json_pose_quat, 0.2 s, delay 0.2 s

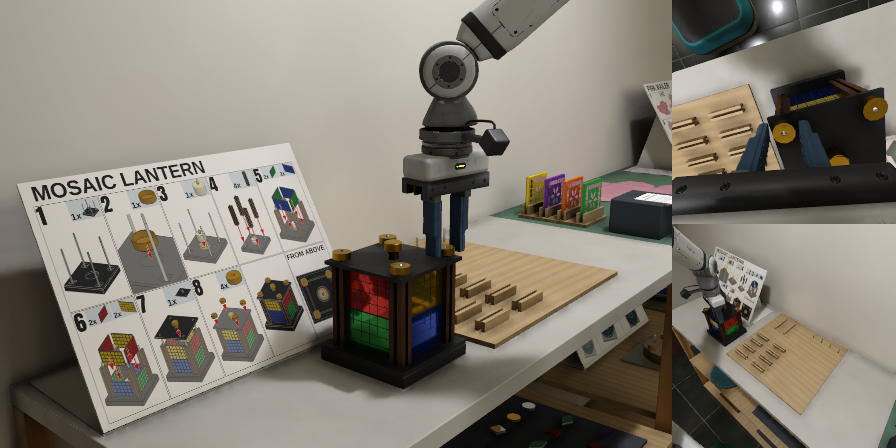R 530 252 156, 0 0 -100, 33 94 0, 32. Camera 119 1107 423, 55 -80 -24, -83 -56 -2
{"arm": {"position": [0.530, 0.252, 0.156], "rotation": [0.000, -0.169, -0.986, 0.000], "gripper": 0.032}}

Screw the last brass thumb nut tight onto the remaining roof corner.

{"arm": {"position": [0.530, 0.252, 0.155], "rotation": [0.000, 0.288, -0.958, 0.003]}}
